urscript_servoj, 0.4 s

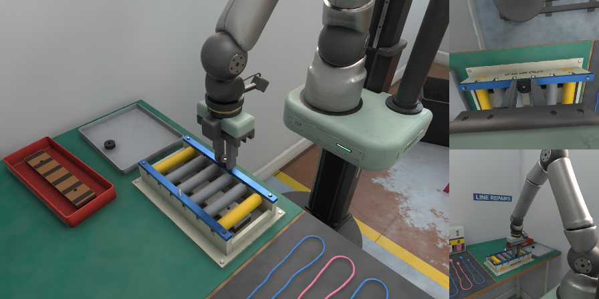R joints -16 17 -17 127 8 37 172, 430 4 74, 0 0 -100, -1 100 0, 24. Torso joints 461. Base. Camera 786 392 539, -52 -57 -64, -73 68 -1
servoj([-0.2731, 0.3036, -0.2961, 2.2125, 0.1460, 0.6426, 3.0001])
rq_move(199)
set_torso([0.461])
set_base([0.000, 0.000, 0.0000])

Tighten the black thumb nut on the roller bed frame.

rq_move(165)
